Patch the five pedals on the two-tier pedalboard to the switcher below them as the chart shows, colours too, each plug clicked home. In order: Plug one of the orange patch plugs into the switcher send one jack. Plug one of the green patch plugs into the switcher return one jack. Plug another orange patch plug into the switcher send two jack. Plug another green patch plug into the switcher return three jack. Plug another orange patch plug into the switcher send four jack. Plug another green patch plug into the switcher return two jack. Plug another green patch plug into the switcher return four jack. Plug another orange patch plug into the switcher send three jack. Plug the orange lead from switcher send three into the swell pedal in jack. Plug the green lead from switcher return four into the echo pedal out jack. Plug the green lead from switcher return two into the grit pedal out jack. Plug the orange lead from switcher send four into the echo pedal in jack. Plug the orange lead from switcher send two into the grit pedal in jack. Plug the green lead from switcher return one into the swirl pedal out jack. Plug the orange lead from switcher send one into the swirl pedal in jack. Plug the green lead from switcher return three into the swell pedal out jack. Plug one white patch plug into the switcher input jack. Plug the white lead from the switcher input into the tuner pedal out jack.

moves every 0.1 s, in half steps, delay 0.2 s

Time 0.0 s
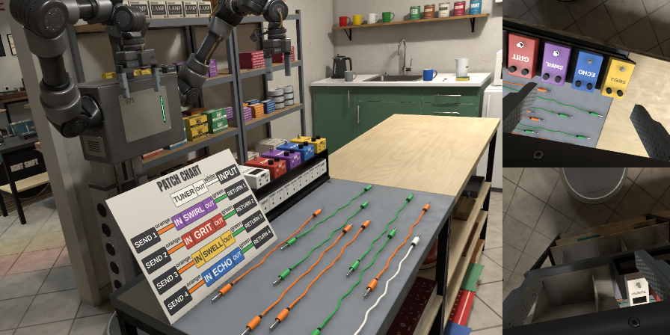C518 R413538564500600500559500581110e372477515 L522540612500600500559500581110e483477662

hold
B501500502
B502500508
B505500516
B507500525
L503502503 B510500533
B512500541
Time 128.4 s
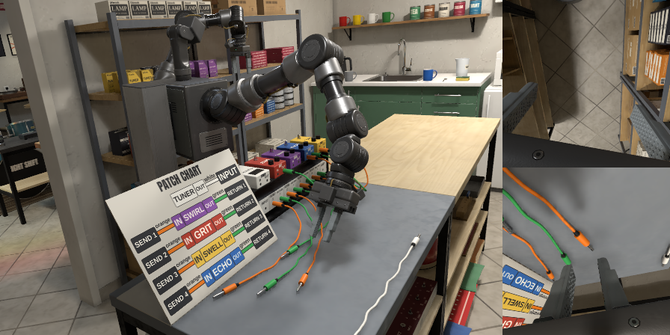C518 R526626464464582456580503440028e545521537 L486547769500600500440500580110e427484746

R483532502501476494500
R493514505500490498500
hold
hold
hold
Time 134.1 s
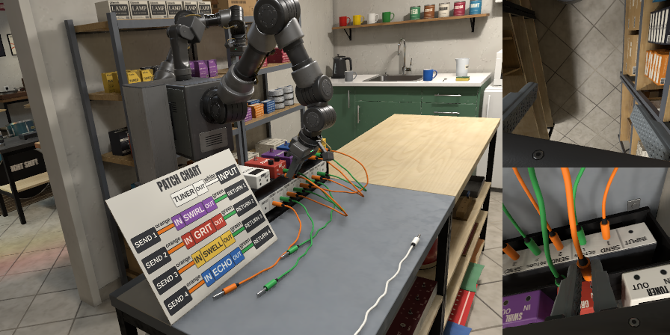C518 R521609550460587529440500420013e518488542 L486547768500600500440500580110e427484746

R465498527
R470498524
R475498519
hold
R485500511
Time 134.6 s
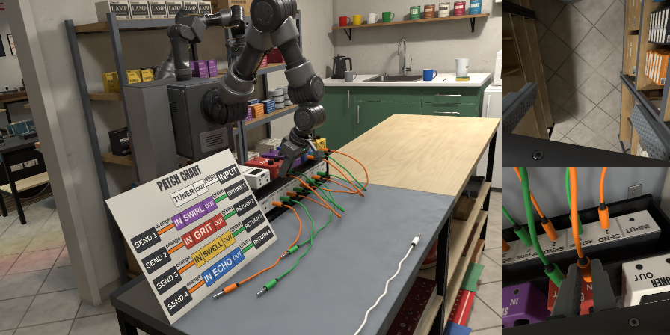C518 R516609554462588528441500420013e515486543 L486547768500600500440500580110e427484746

R493500505
R500500500
R502498498
hold
hold
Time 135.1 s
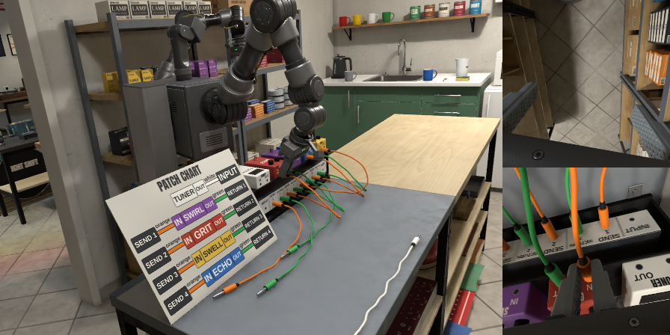C518 R516610554461587529440500420013e516487542 L486547769500600500440500580110e427484746

R500498498500500500515
hold
hold
hold
hold
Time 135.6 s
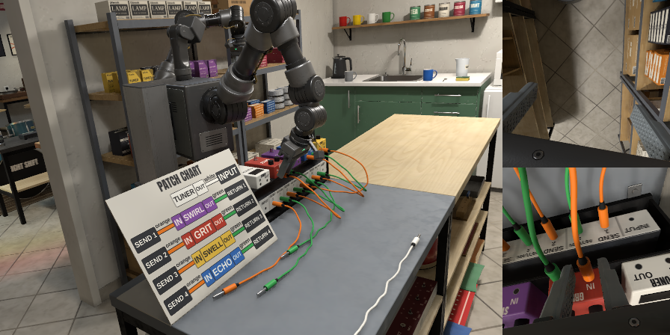C518 R516609553461587529440500420028e516487542 L486547769500600500440500580110e427484746

hold
R514488483
R527474461500498500500
R537462420503488503500e512496519
R535462383507474506500e540510521
R525472354508460510500e573532521
R513486341509452512500e597556516
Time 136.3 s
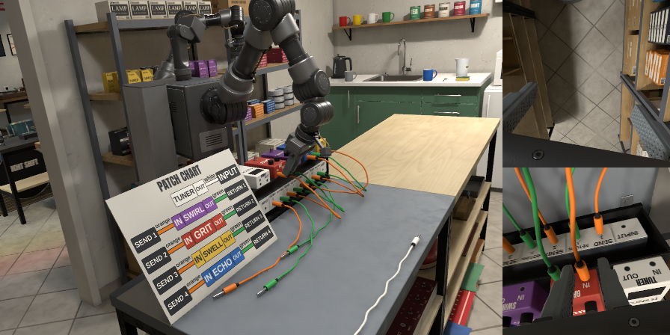C518 R522604542458586528445500416028e519487545 L486547769500600500440500580110e427484746

R503500334511448517500
R494510337509446516500
R479522341505444515500
R467530349503442513500
R453542362500442508500
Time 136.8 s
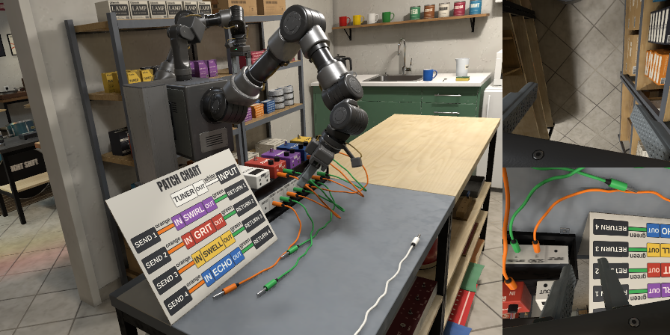C518 R525602502439578513484504401028e542506547 L486547769500600500440500580110e427484746

R445552373497440503500
R435566387496438499500
R432578403497436495500
R433592425497436493500
R443594446497438493500
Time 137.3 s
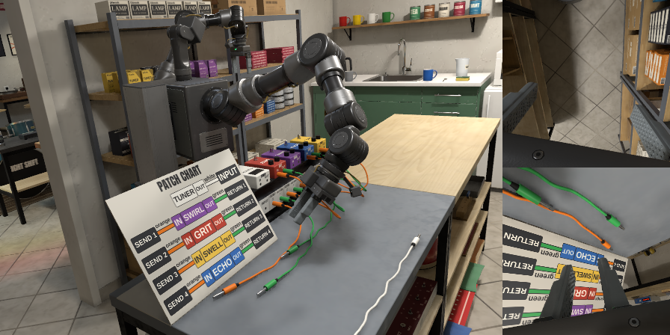C518 R513615470437575480534504406028e548524539 L486547769500600500440500580110e427484746

R458580470497446493500
R476556486497458495500
R490530498498474498500
hold
R500502502
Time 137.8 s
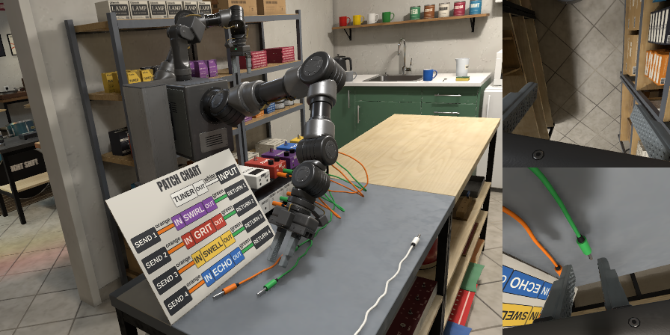C518 R502634459456577455572500430028e546533532 L486547768500600500440500580110e427484746

hold
hold
hold
R488520491
R479540485
R479544483
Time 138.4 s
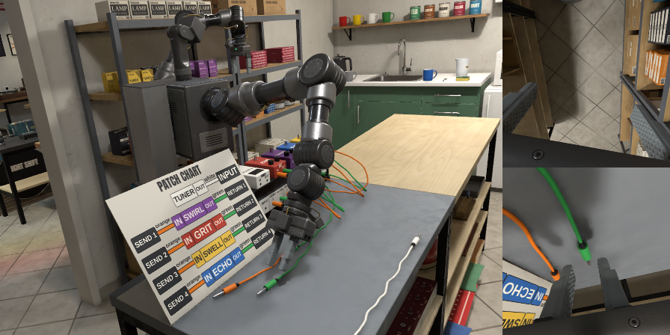C518 R502634459457578454573500432028e546534531 L486547769500600500440500580110e427484746

R487534485
R494520492
R497508497
hold
hold
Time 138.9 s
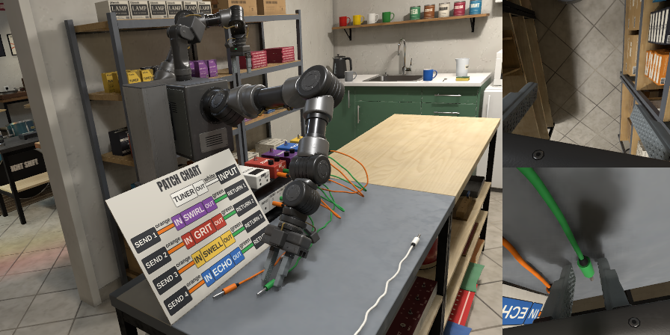C518 R499643456457578454573500432028e543540526 L486547768500600500440500580110e427484746

hold
hold
R500500500500500500472
hold
hold
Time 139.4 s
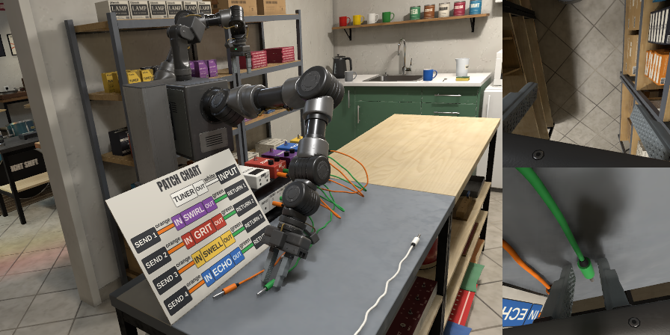C518 R498643456457578454573500432028e543541526 L486547769500600500440500580110e427484746

hold
hold
hold
R501486504
R505462513
R515432532500508498500
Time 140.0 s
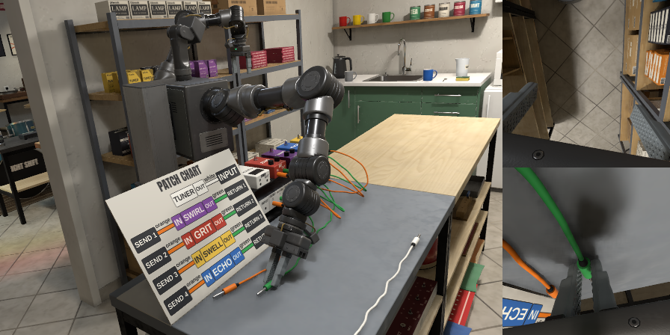C518 R498643456457578454573500432013e544540527 L486547769500600500440500580110e427484746

R528404556500518498500
R542394577500532498500
R552398596503542497500
R558414605505548495500
R567428614506552493500e503422579
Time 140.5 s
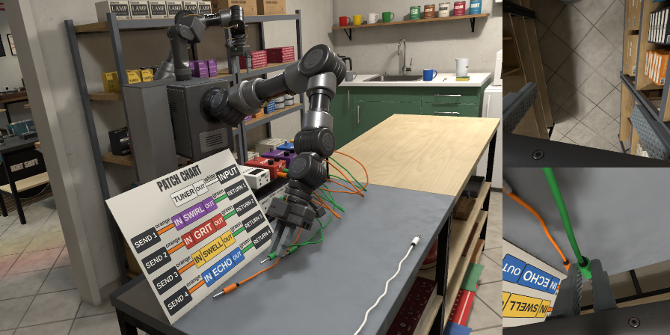C518 R505623469452578461562499422013e548520542 L486547769500600500440500580110e427484746

R568440618504552493500
R572448625503552495500
R571458629503552495500
R575464632503552497500
R571472631502552498500
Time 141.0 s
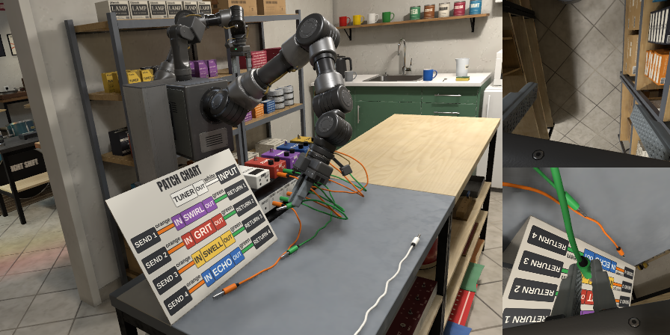C518 R521606499445582486523499403013e546502560 L486547769500600500440500580110e427484746

R570478633502552500500
R568486636502552502500
R566494642503552505500
R561502645505552507500e457494435
R553510647505552507500e457512408
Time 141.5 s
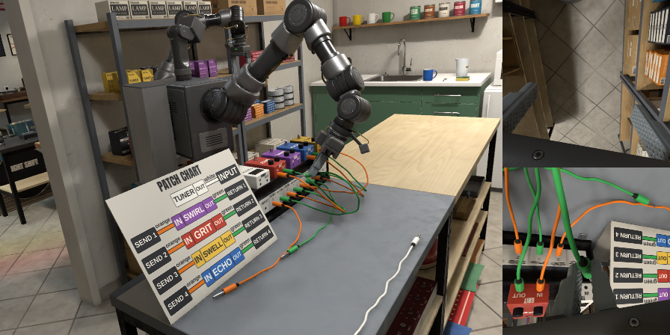C518 R538600533445583511479499402013e538492562 L486547769500600500440500580110e427484746

R538520642505546505500
R517534633505540505500
R498538608505528505500
R485534575505514503500
R483522539
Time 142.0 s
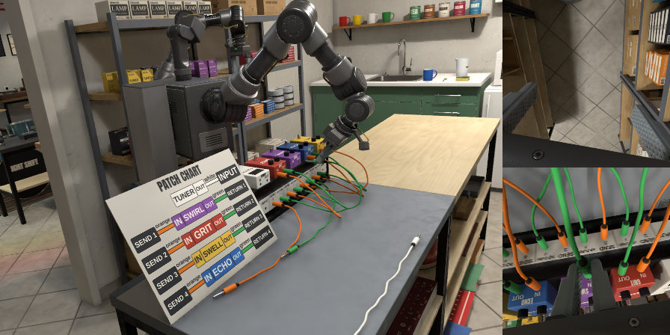C518 R546605568449579534443499418013e533499543 L486547768500600500440500580110e427484746

hold
R497502503
hold
hold
R495500505
